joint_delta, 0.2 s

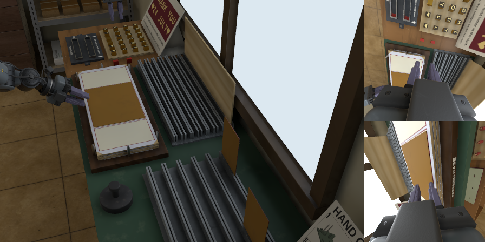R joints 0 22 -71 63 47 -15 139, 369 -184 93, 82 -1 -58, -58 0 -82, 24. L joints 27 -10 -12 57 30 -84 75, 565 127 247, 1 0 -100, 100 0 1, 25. Torso joints 756. Base. Camera 321 -1482 1021, 24 73 -64, 95 -31 0

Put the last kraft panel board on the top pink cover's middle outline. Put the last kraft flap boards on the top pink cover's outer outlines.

R498554492618504430464500 L501500500499500500500500 B500500500
